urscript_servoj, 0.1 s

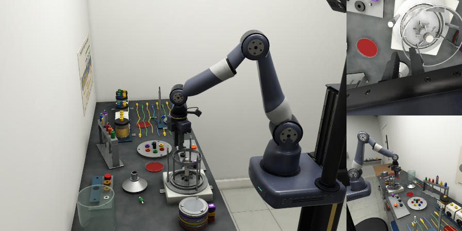R joints 14 30 92 0 58 -40, 474 -99 1043, 0 0 -100, -44 90 0, 22. Torso joints 582. Base. Camera 674 1135 1713, -13 -91 -39, -99 14 0
servoj([0.2356, 0.5178, 1.6029, 0.0011, 1.0203, -0.6929])
rq_move(203)
set_torso([0.582])
set_base([0.000, 0.000, 0.0000])

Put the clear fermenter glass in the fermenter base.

servoj([0.2031, 0.4880, 1.5093, 0.0158, 1.1308, -0.5530])
rq_move(201)
set_base([0.000, 0.000, -0.0001])
